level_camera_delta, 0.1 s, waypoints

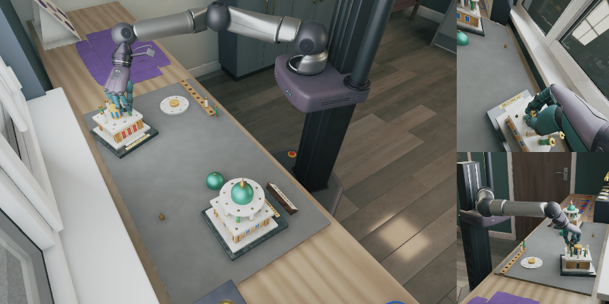R -349 669 847, 3 100 -4, -25 -3 -97, 2, tips 14 36 124, 24 51 125, 6 54 125, -10 42 59, -21 40 54. Base. Camera 798, 0 73 69, 100 1 0

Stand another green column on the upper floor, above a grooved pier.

R500500500500500500498t500500500i500501500m500500500r500500500l500500500 B499500500
